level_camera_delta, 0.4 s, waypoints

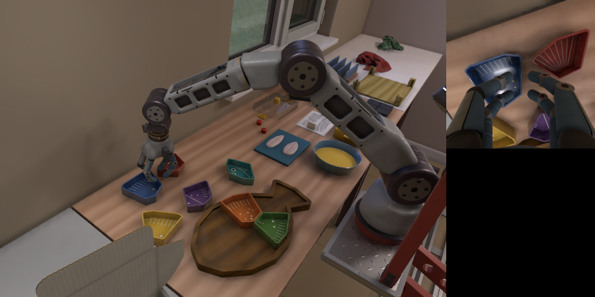R -150 693 820, -6 99 9, 79 0 61, 23, tips 18 -19 147, 18 20 147, -18 20 147, -18 -20 147. Base. Camera 752, 5 58 81, 100 -8 0

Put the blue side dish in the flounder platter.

R501527500500500500485t500508500i500492500m500492500r500508500 B500500500
